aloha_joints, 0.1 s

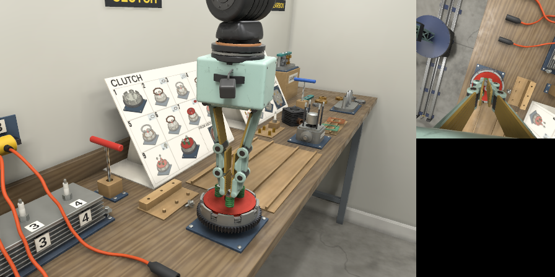R joints 10 40 110 0 31 70, 747 -132 937, 0 0 -100, 99 17 0, 8. Torso joints 156. Camera 482 373 1250, 50 -79 -36, -84 -54 2
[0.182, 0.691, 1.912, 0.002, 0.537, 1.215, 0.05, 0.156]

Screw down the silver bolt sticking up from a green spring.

[0.182, 0.691, 1.912, 0.002, 0.537, 1.564, 0.00, 0.156]
